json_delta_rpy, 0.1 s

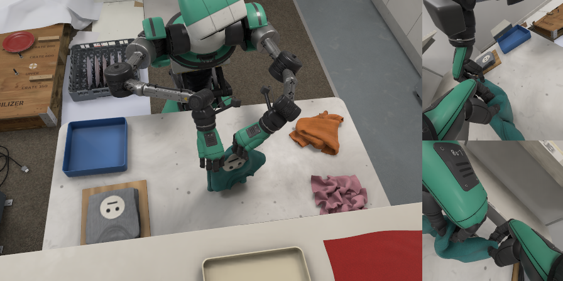R 702 -111 185, 1 0 -100, 100 3 1, 2, tips 14 43 122, 22 59 125, 4 60 126, -12 53 122, -27 55 109. L 677 -9 185, 0 -1 -100, -7 100 -1, 0, tips 21 -43 122, 20 -60 126, 5 -55 126, -12 -50 122, -27 -51 109. Base. Camera 1168 -263 1093, -51 15 -85, 25 97 2

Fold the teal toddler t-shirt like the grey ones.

{"right": {"position": {"x": -5.5, "y": 0.5, "z": -11.3}, "grip": 0.00}, "left": {"position": {"x": -5.5, "y": 0.6, "z": -11.1}, "grip": 0.01}}
